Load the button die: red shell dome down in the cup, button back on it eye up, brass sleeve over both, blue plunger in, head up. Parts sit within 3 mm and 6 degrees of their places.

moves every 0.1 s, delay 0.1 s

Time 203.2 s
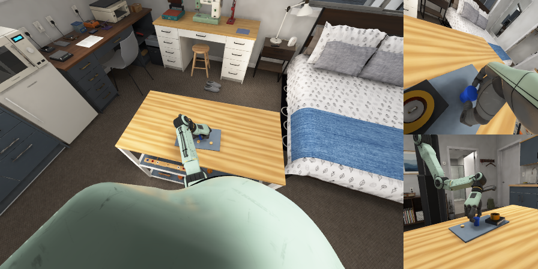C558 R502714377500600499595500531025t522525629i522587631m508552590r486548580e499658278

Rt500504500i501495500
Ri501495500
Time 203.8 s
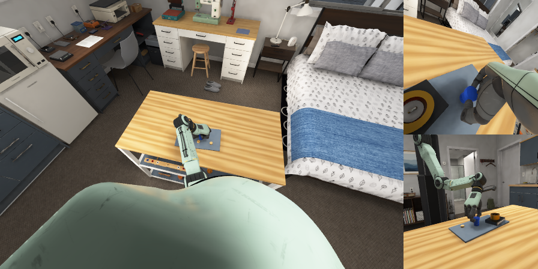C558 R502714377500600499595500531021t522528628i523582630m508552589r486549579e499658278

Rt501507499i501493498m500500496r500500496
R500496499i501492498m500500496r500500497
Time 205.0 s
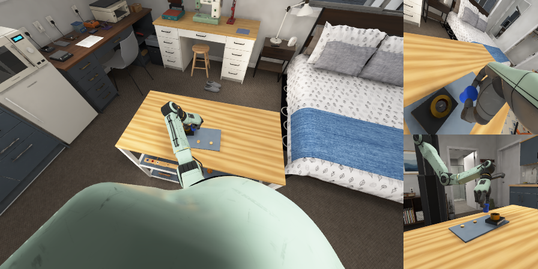C558 R486696385501600499595500531019t523530629i523581630m508553576r486551568e492651288

R475500510
R483502507
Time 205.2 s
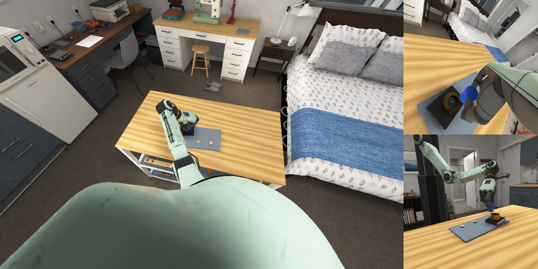C558 R480696388501600498595500531019t523530629i523581630m508554576r486551567e488647292

R491504503
R496503500
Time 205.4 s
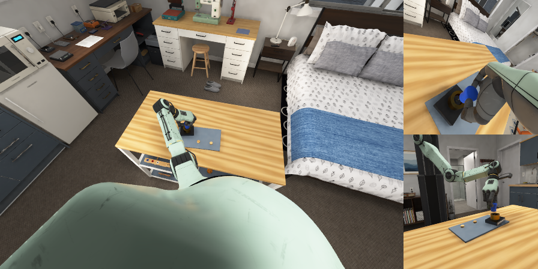C558 R476697389501600498595500531019t523530629i523581630m508554576r486551567e485645295

hold
hold
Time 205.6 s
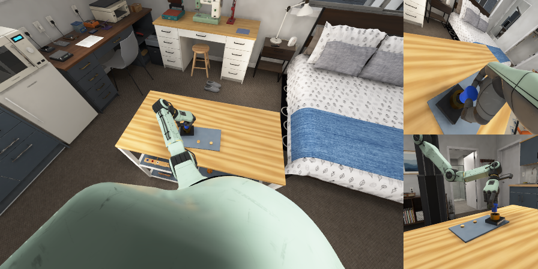C558 R475698390501600498595500531019t523530629i523581630m508554576r486551567e484644295

hold
R501503500
R500507501
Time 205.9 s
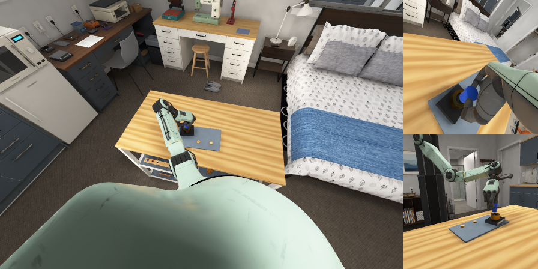C558 R475698390500600499595500531019t523530629i523581630m508554576r486551567e484644295

R500508500
R501506498
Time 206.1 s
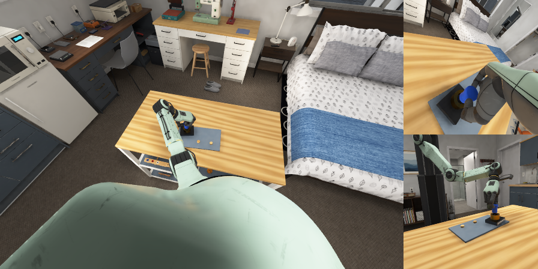C558 R475699390500600498595500531019t523530629i523581630m508554576r486551567e484643296

R501505498
R501505498
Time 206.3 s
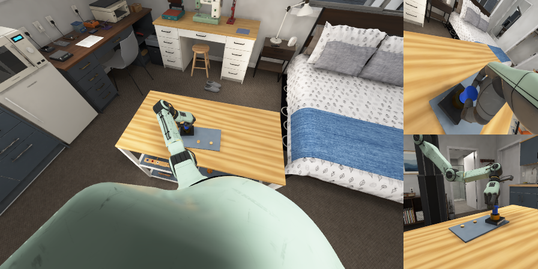C558 R475701390500600499595500531019t523530629i523581630m508554576r486551567e484643295

R501504498
R501504498
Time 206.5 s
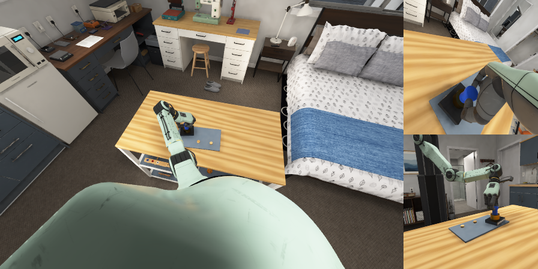C558 R475702390500600498595500531019t523530629i523581630m508554576r486551567e484643296

R501504498
R501504497
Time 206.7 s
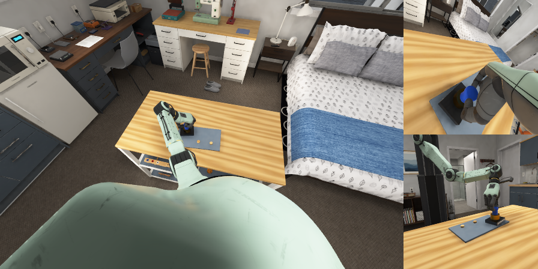C558 R475703390500600499595500531019t523530629i523581630m508554576r486551567e484643296

hold
hold
